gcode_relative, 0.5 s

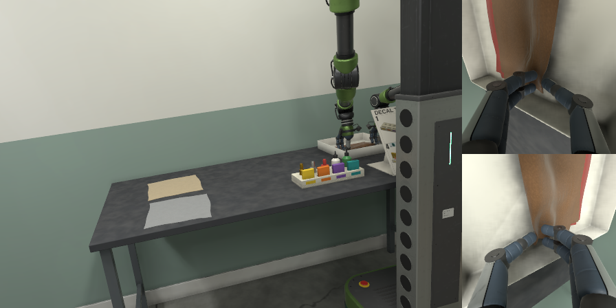R 508 -181 833, 47 0 -88, 88 1 47, 7, tips 0 -13 144, 12 12 146, -12 12 146. L 505 22 833, 47 1 -88, -88 -1 -47, 7, tips 0 13 145, 12 -11 146, -12 -12 146. Base. Camera -1143 929 1331, 95 -17 -25, -21 -97 -12

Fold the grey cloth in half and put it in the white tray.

T1 G91 G1 X-1.4 Y0.5 Z0.2 A0.0 B0.0 C0.0 S22.5
T1 M100 (thumb) 0.0 -3.1 -0.4
T1 M100 (index) 0.0 3.4 0.0
T1 M100 (middle) 0.0 3.7 0.1
T2 G91 G1 X-1.5 Y0.2 Z0.1 A0.0 B0.0 C0.0 S22.5
T2 M100 (thumb) 0.0 3.2 -0.2
T2 M100 (index) 0.0 -2.9 -0.2
T2 M100 (middle) 0.0 -3.9 0.0
